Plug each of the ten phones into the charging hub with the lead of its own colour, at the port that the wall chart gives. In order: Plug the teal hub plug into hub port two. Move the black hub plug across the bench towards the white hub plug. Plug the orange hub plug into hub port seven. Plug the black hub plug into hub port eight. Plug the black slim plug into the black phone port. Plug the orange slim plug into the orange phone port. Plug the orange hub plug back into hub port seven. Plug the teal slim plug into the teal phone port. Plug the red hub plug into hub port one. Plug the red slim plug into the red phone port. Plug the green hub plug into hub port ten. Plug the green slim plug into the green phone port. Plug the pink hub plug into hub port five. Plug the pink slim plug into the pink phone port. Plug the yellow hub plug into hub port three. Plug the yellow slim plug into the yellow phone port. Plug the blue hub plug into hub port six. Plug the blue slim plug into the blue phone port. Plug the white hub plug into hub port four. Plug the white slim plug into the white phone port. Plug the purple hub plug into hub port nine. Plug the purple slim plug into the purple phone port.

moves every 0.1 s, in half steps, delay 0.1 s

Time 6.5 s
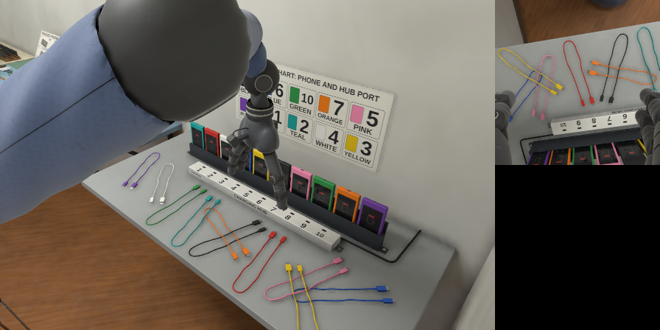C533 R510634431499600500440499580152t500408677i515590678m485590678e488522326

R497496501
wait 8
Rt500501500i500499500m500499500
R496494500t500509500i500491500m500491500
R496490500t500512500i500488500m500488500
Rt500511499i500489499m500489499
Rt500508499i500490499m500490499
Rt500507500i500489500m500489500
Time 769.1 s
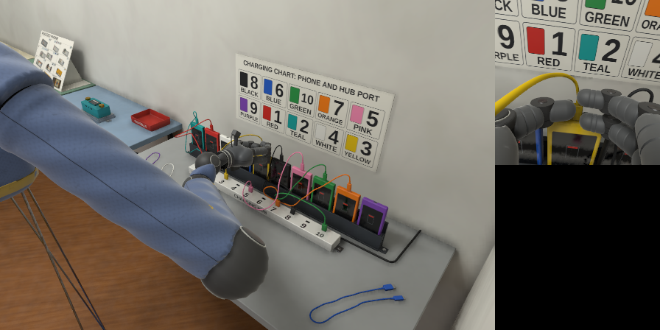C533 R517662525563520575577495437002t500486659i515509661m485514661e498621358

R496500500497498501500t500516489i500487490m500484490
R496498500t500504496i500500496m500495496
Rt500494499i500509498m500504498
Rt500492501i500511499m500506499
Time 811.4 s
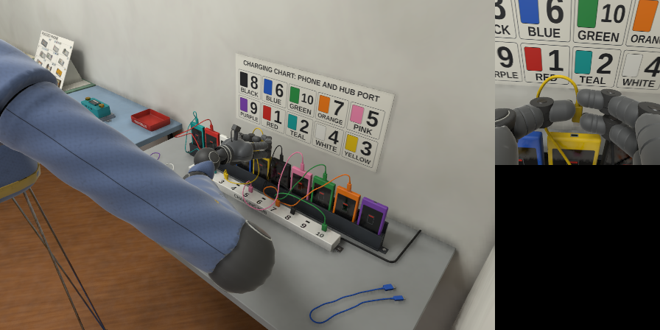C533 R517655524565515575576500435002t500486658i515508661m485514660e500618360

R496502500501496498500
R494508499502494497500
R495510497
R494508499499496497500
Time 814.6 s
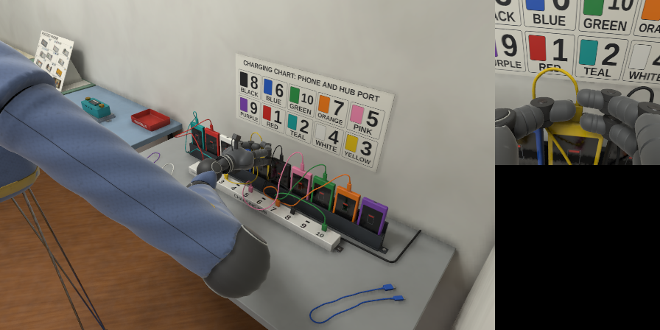C533 R517662525562513578578498438002t500486659i515508661m485514660e498620359

R499514497503498504500
R499516497
R495516502491500500500
R494516503485500494500
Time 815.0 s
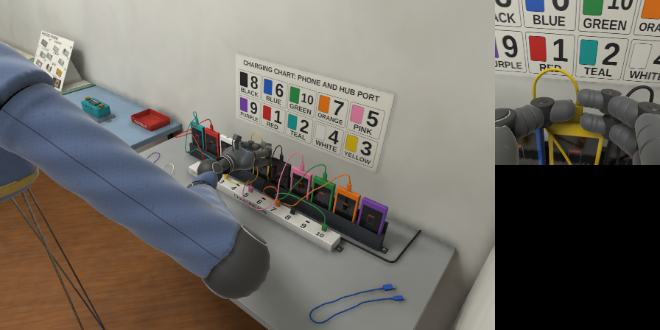C533 R517662525561513578579500438002t500487659i515508661m485514660e498620358

R495516502489500496500
R494518499
hold
hold
R496506500t500521485i500481487
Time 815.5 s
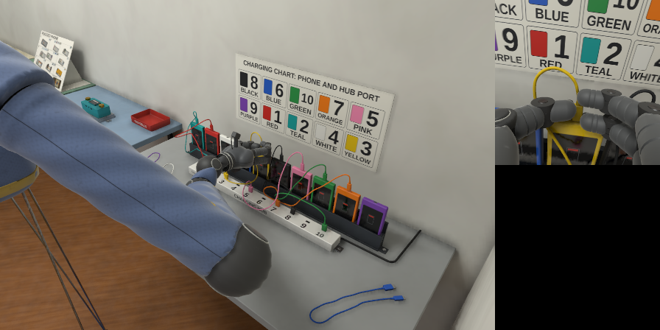C533 R516662525562516577579494438002t500487659i515509661m485514661e499619359

R496498500t500513491i500489492m500488493
R496496500498500499500t500500498i500503497m500499498
Rt500492501i500510499m500505500
Rt500491501i500512499m500506500
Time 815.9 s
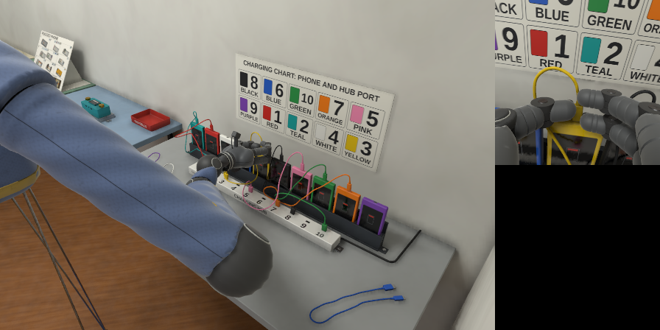C533 R516662525561517577579494439002t500487658i515509661m485514660e499619358

Rt500492501
Rt500497500i500504500
Rt500500499
Rm500500499
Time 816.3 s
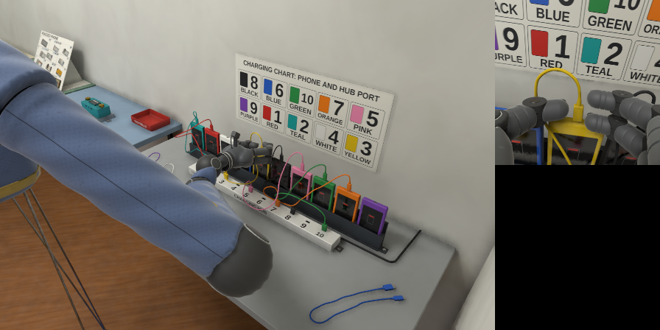C533 R516662525562517577579494439019t500478659i515520660m485520660e499619358

Rt500501500i500499500m500499500
R495496497
R490492485
R485488469
R488480436e505470446
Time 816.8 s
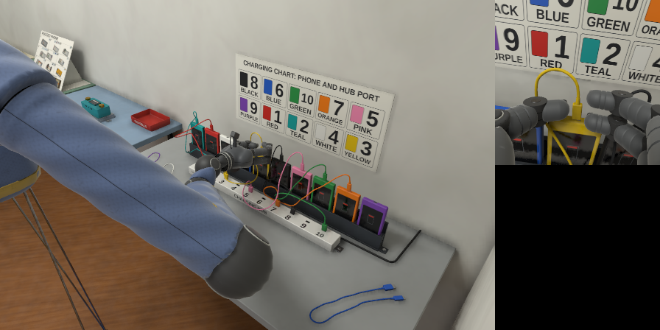C533 R515661523562517577579493438018t500479659i515519660m485519660e499619357

R497474407498500499500e507448417
R518472384491496491500e511420394
R538472377483492481500e510400380
R556476378470488472500e494398366
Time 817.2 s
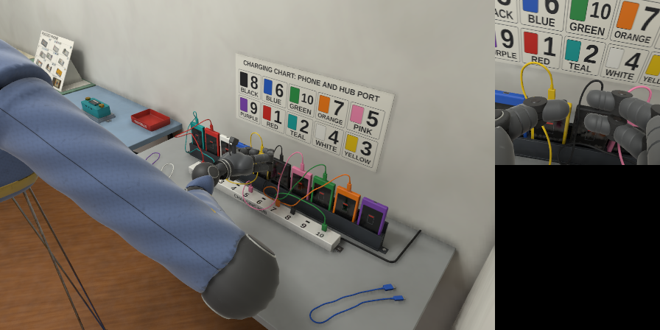C533 R517657503561518577579488440017t500479659i515519660m485519660e500610342

R562482384459484463500e489392372
R566486390450478458500
R569488397445472455500
R577492399439468453500
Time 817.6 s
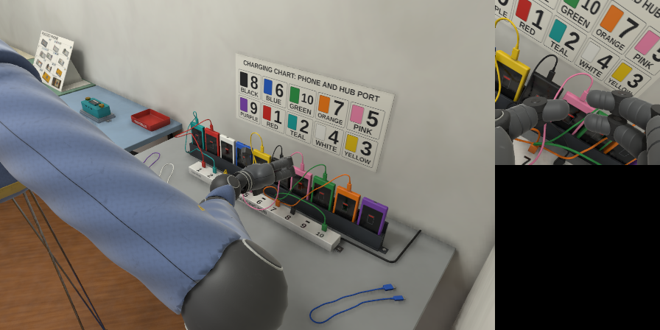C533 R530654479557526578577451460017t500479659i515519660m485519660e499587317

R580496398434464450500
R583500400431460450500
R584504403432456453500
R584508407431452459500
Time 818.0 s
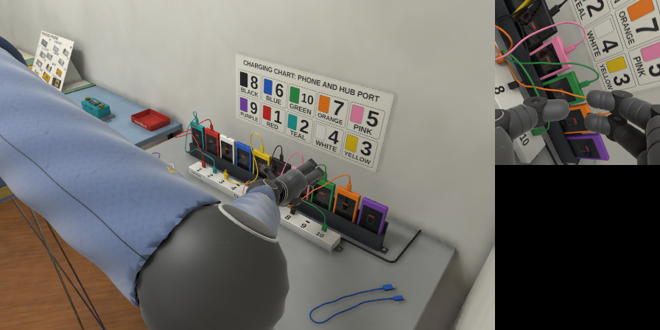C533 R547655459549543576556418510017t500479659i515519660m485519660e496562301

R585512412431452464500
R585518417432452469500
R585522421433450476500
R587528427431452484500
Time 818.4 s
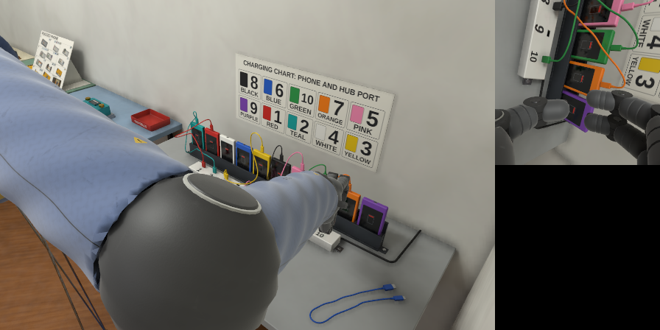C533 R565659440537566565521425563017t500479659i515519660m485519660e493550295

R586534431431456492500e543530558
R585542438432460499500e558544585
R584546444432464503500e573552616
R576554453433472509500e575556636
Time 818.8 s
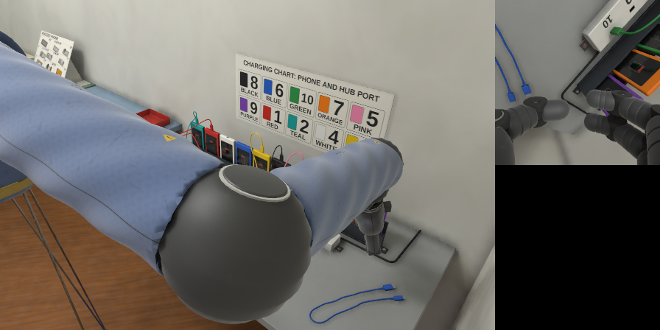C533 R584668424524589539492462592017t500479659i515519660m485519660e500554305

R570558461437480511500e576552655
R558560470446488511500e566546653
R546556480458494509500
R530548487472498505500
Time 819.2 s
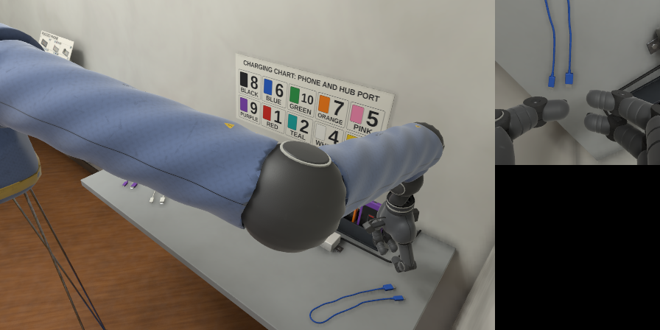C533 R598681414513599505479498598017t500479659i515519660m485519660e514564331

R515536494
R503520499495502497500
R497508501
hold
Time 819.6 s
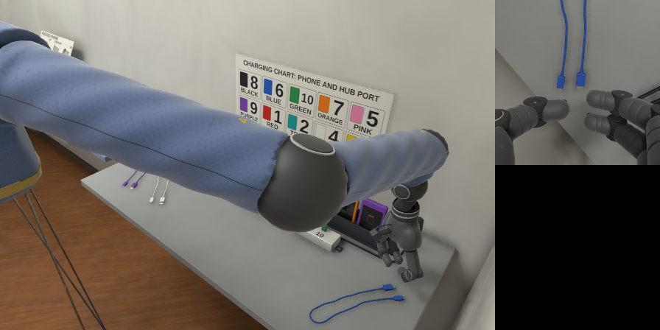C533 R602688413512599496479506598017t500479659i515519660m485519660e517568343

hold
hold
R493508501
R487520499498502499500
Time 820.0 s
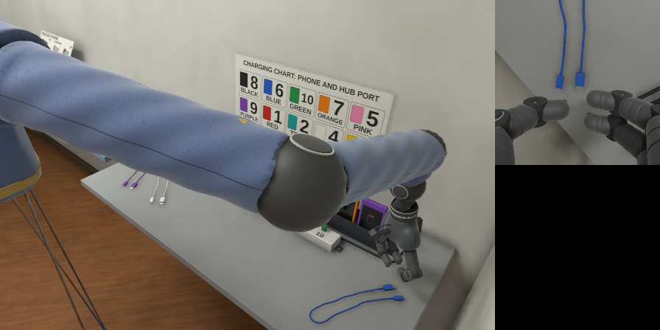C533 R602688413512599496479506598017t500479659i515519660m485519660e517568344

R481536496
R479546497500504500500
R481550496
R487546499
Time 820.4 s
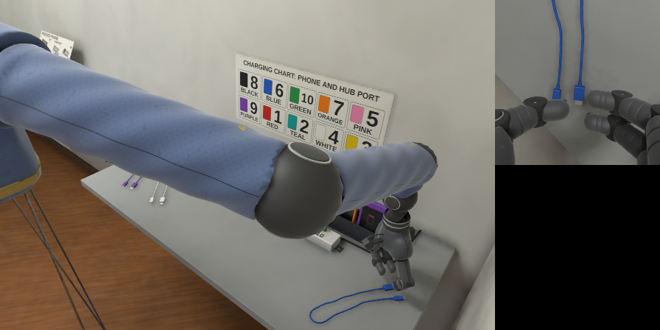C533 R598697412512599495481507598017t500479659i515519660m485519660e517571344

R493532501501500498500
R496518500
hold
hold
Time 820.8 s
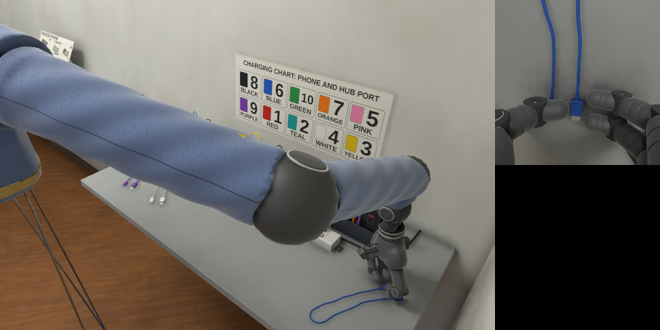C533 R597704412513599495482507598017t500479659i515519660m485519660e516575345

hold
hold
R496498500
R495500497
R495504497499500502500
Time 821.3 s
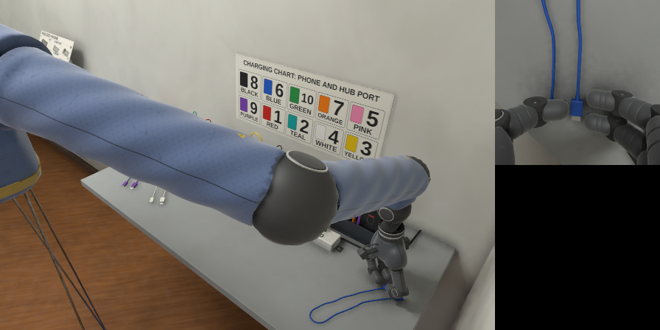C533 R597704412513599496482507598017t500479659i515519660m485519660e516575345

R497504498
R496504500
R496504500
R496504500
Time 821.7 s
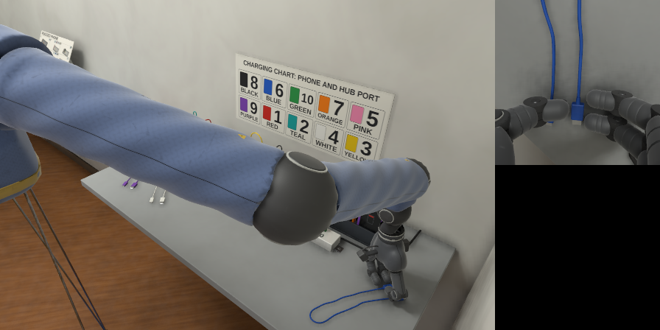C533 R597706412512599495482507598017t500479659i515519660m485519660e516576345

R497504501
R497496501i500501501
hold
hold
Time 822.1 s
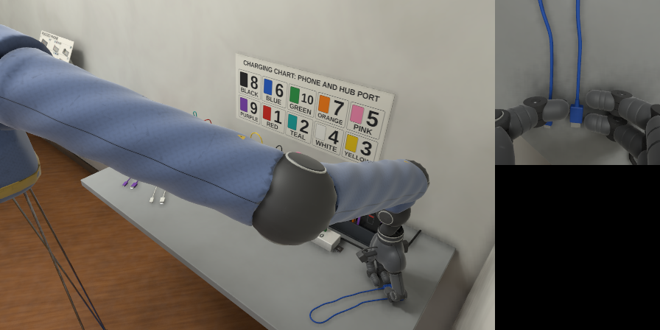C533 R597706412512599495482507598017t500479659i515519659m485519660e516576346

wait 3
Rt500501500i500500501m500499500
Rt500505500i500496501m500495500
hold
R497498498t500505500i500495500m500495500
Rt500499500i500495500m500498500
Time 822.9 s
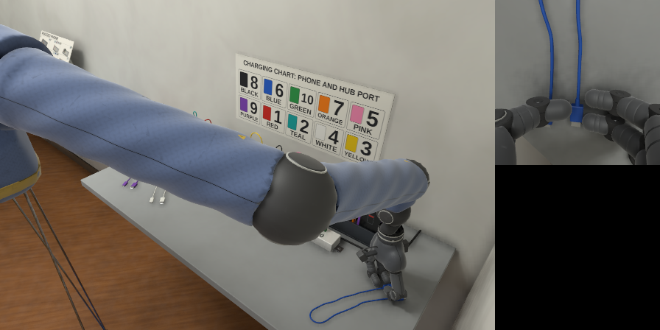C533 R597706412512599495482507598011t500483659i515516660m485516660e516576346

Ri500495500m500500499
Ri500495500
Ri500495500
Ri500495500
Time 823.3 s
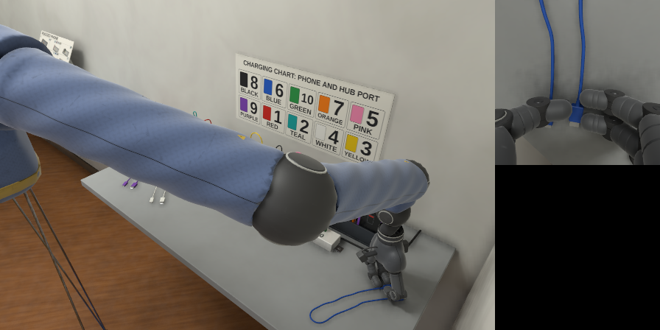C533 R597706412512599495482507598008t500482659i515511660m485515660e516576346

Ri500495500
Ri500495500
Rt500504499i500499499m500498500
Rt500508496i500496497m500495498
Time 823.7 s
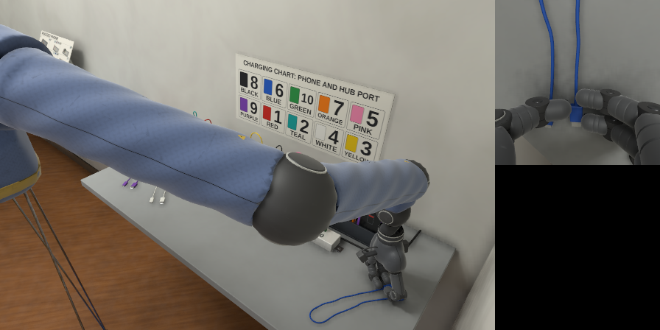C533 R597706412512599495482507598007t500481659i515507661m485515660e516576346

Rt500511495i500494496m500492497
Rt500510495
Ri500492495
Rt500510495
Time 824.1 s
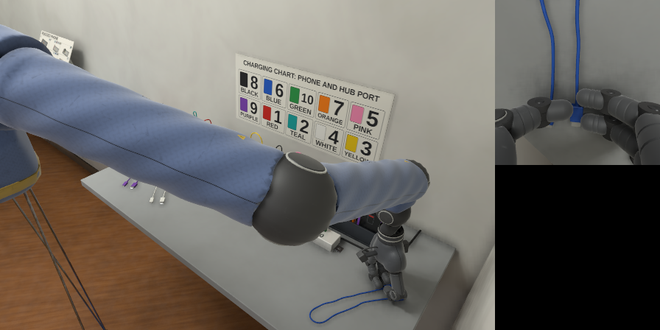C533 R597706412512599495482507598005t500483658i515508661m485515660e516576345

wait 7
R497480501i500491495m500491496
R493460501t500511494i500490494
R480426496m500490495
R457408490502502501500t500512494
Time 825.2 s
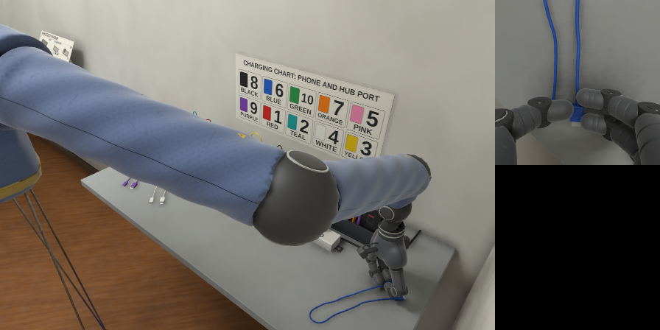C533 R596701412512599495482507598005t500484658i515508661m485515660e516574344

R421418481506502501500
R385446473512502500500
R368468470519502499500
R366476474528504499500
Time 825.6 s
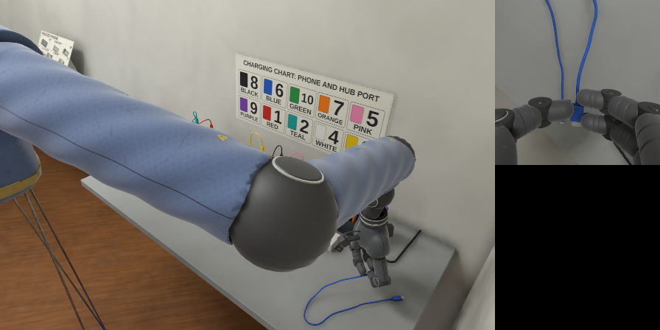C533 R579687407513599500483502599005t500484659i515508661m485515660e511566326

R365480491538504498500
R366480515546504496500
R370480540550504496500
R378480555555506496500
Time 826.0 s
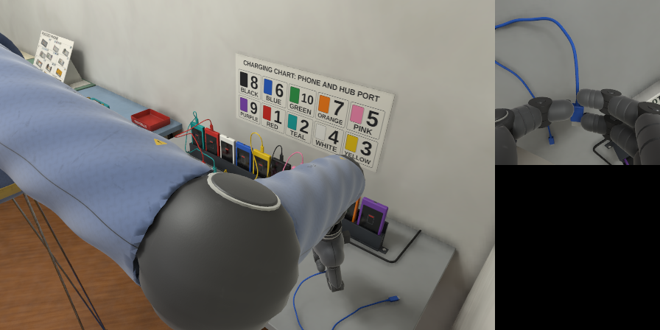C533 R552683408517595525486477596005t500484659i515508661m485515660e497553301

R390482562556504494500
R398486560556504494500
R402488557555504492500
R402488557555502492500
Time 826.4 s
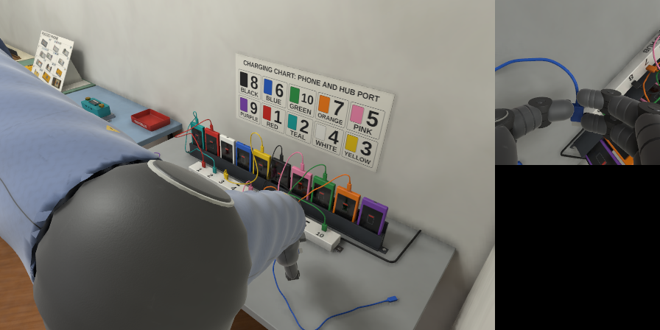C533 R530680421522579557488445582005t500484659i515508661m485515660e488544290

R400488556553502491500
R399490558552502488500
R395492561552504485500
R390494567552504485500e523616545
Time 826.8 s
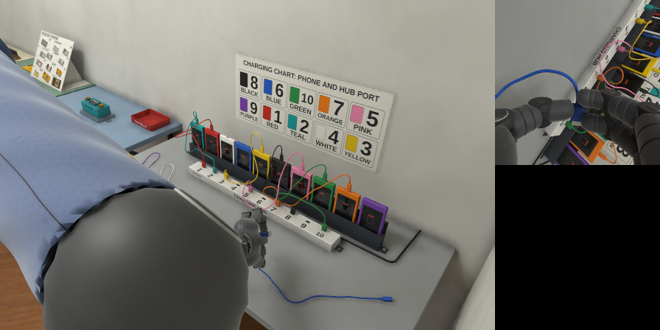C533 R510677433528553580484421559005t500484659i515508661m485515661e488549290

R388496570548504483500e522640560
R395496574543504480500
R395500574538506480500
R395500577533508486500
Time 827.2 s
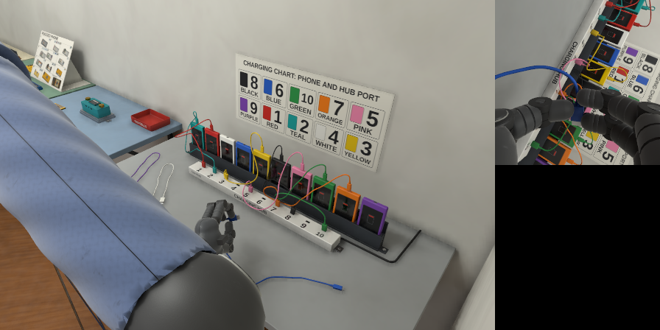C533 R489676448534523591476409533005t500484659i515508661m485515661e492574300

R394502579531510494500e475660573
R395502581532512509500e466654577
R393506582535514528500e454650579
R389506585537514548500e440644579
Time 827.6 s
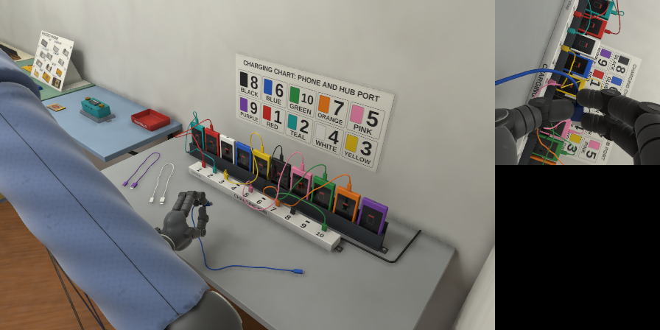C533 R468676464541504591479403513005t500484659i515508661m485515661e487607315

R390506587538514567500e429636577
R431504574539514579500e445598561
R507504545538514583500e476540523
R571502517538514580500e493494480
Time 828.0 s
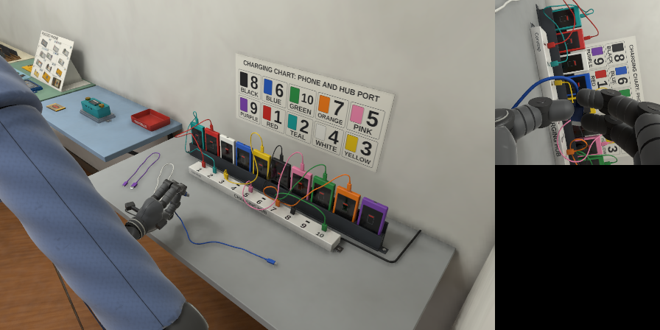C533 R451677480549502587528405486005t500484659i515508661m485515661e474634331

R597504499537514578500e500474459
R600504489537516573500e494472449
R607502489538518572500e481478444
R614502493540520572500e467486440
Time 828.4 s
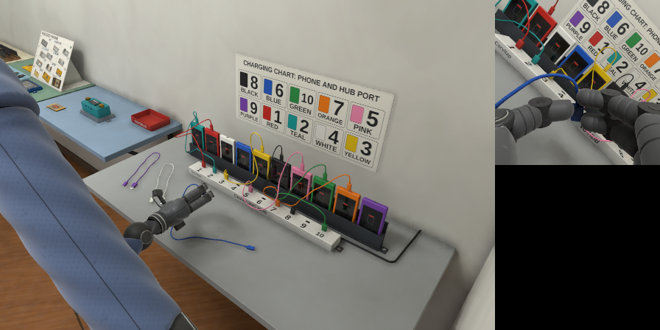C533 R472679480556508582569441458005t500484659i515508661m485515661e473632325

R621500508540520568500e472496459
R626498524536520559500e498498492
R623502546527516542500e522500526
R614506563517510528500e532504545
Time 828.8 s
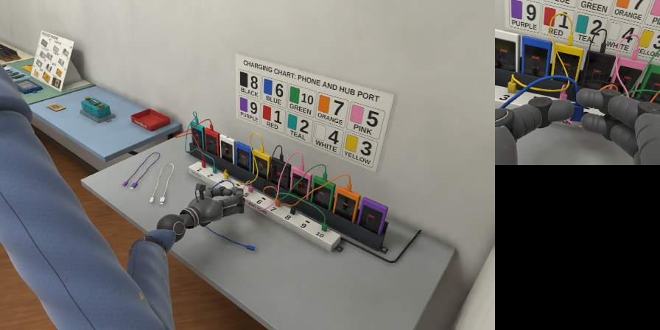C533 R498680483563513577578491438005t500484659i515508661m485515661e468632318

R592512565507506513500e526510551
R566514558e519512547
R540514543e514510537
R521510528e510506524
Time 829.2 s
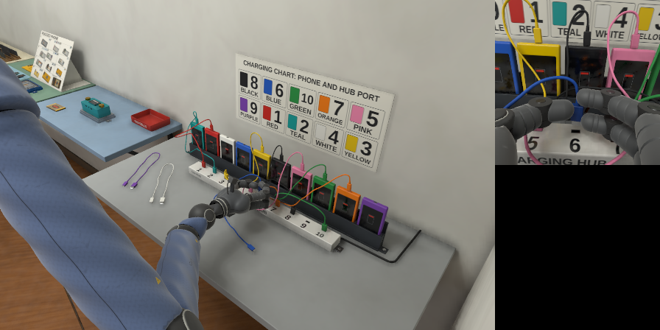C533 R516684496565514575576501435005t500484659i515508661m485515661e473634329

R508504514
hold
hold
hold
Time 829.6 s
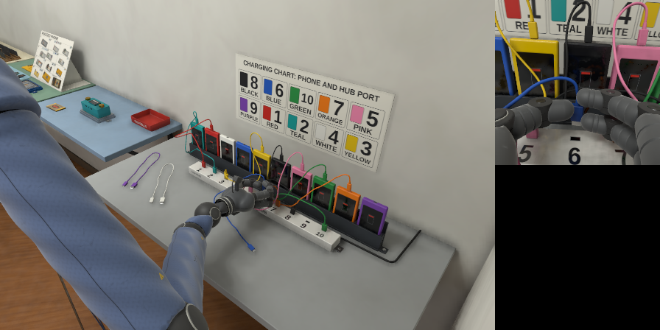C533 R518685499564514575576500435005t500484659i515508661m485515661e474636332

hold
hold
R497496501
hold
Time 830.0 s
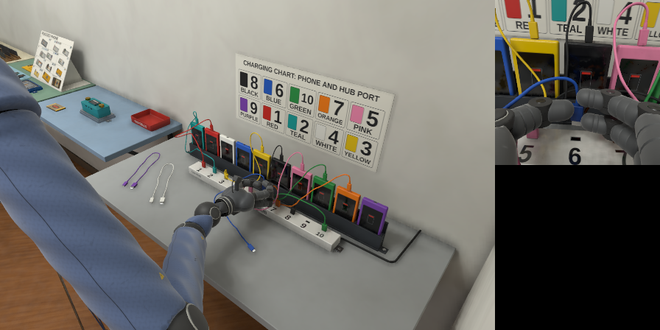C533 R518685499564515575576500435005t500484659i515508661m485515661e474636332

hold
hold
hold
hold
